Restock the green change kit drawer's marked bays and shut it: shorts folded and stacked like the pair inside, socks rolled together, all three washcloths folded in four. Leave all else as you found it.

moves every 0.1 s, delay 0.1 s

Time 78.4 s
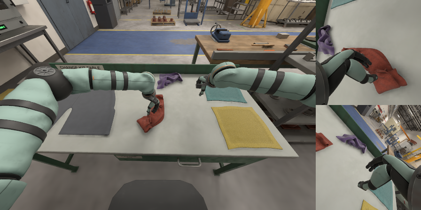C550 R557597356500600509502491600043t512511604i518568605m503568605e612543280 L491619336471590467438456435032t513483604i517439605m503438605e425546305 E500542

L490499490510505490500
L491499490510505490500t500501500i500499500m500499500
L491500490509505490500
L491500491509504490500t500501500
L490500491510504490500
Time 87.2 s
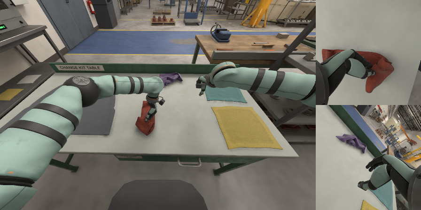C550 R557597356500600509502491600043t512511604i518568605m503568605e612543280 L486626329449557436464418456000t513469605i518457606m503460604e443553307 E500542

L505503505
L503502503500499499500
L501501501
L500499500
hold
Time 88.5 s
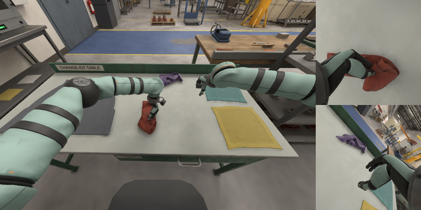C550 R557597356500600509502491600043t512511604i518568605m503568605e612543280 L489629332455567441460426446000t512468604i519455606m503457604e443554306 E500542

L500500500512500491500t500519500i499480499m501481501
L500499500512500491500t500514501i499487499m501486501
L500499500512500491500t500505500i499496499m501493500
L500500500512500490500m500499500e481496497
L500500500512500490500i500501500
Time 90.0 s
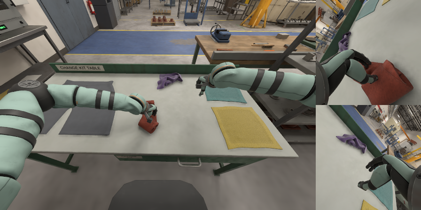C550 R557597356500600509502491600043t512511604i518568605m503568605e612543280 L491627335497600495443494418034t513484604i517437605m504437605e413553302 E500542

L499481498509493495500
L499485498507495495500
L499491498504497497500
L499496499502499499500
hold
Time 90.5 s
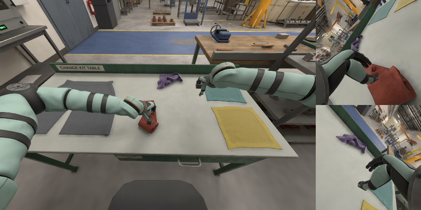C549 R557597356500600509502491600043t512511604i518568605m503568605e612543280 L491620335504600507452509413034t513484604i517437605m504437605e408554300 E500542

L500498499
hold
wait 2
L499499497t500501500
L497498495501500499500t500502500i500499500m500498500
L495498491503501498500
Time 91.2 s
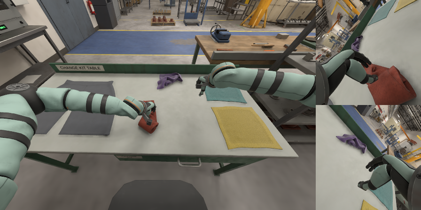C550 R557597356500600509502491600043t512511604i518568605m503568605e612543280 L491620334505600508451509413034t513484604i517437605m504437605e407554299 E500542

L493498487505501497500t500503500i500497500m500497500
L491498485506501497500
L491499484506502497500t500503500i500497500m500498500
L492500485506502497500m500498500
L492500486505501497500e488508491
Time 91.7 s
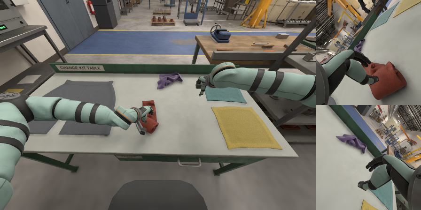C549 R557597356500600509502491600043t512511604i518568605m503568605e612543280 L487619328511598518450521416041t512488604i517434605m503434605e400558295 E500542

L493504487504501497500e490509492
L493509487504500498500e492513492
L494512489503500498500
L495515491503500498500
L497516494
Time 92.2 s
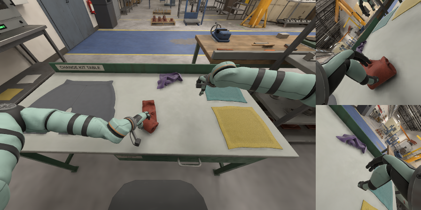C550 R557596356500600509502491600043t512511604i518568605m503568605e612543280 L483623322515596525450529418043t512488604i517433605m503433605e394564290 E500542

L499514497501500500500
L500513499
L500512499
L500508499
L500504499
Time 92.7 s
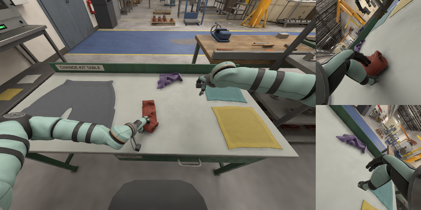C550 R557597356500600509502491600043t512511604i518568605m503568605e612543280 L483632321516595526451531419043t512488604i517433605m503433605e394572288 E500542

L500501499
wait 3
Lt501501500i501499500
Lt501495500i500505500m500505500
L500500500i500505500
L501500501t500495500
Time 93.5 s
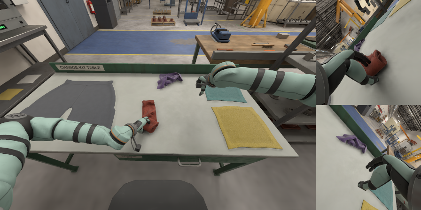C550 R557597356500600509502491600043t512511604i518568605m503568605e612543280 L483632321516595526451530419041t512487604i518433605m503433605e394572288 E500542

L502500501t500496500i500505500m500505500
L501500501t500496500
L501500501i500504500m500504500
L501501501t500497500i500504500m500505500
L501501502t500497500i500505500
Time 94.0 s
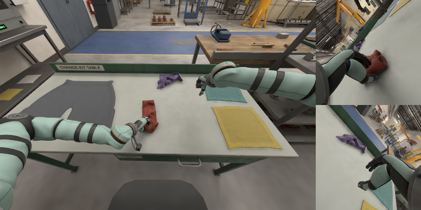C550 R557597356500600509502491600043t512511604i518568605m503568605e612543280 L484633322516595526451531419028t513481604i518440605m503440605e395573288 E500542

L501501502t500497500m500505500
L502501501t500497500i500505500m500505500
L501501501t500496500i500505500e503499502
L501502502t500496500i500505500m500505500e503498503
L501503502t500496500i500506500e503500502
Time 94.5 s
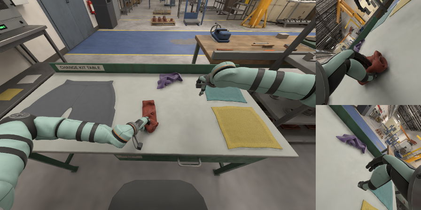C550 R557597356500600509502491600043t512511604i518568605m503568605e612543280 L484633323516595527451531419020t513478604i518445605m503445605e396573289 E500542

L501503501t500495500i500506500m500504501e502501502
L501503501t500494500i500506500m500504501
L501504502i500507499m500505500
L501504502t500491498i500507498m500503499
L501505501499500500500t502475491i499517493m501508497
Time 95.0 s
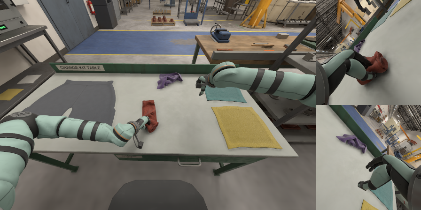C549 R557597357500600509502491600043t512511604i518568605m503568605e612543281 L485633325516595527451532419013t513476605i518451606m503450605e397573290 E500542

Lt504463481i498524487m501512494
Lt505461478i497526485m501513494
hold
Lt504465479
hold
Lt504464478i497527485m500512494
Lt504465479
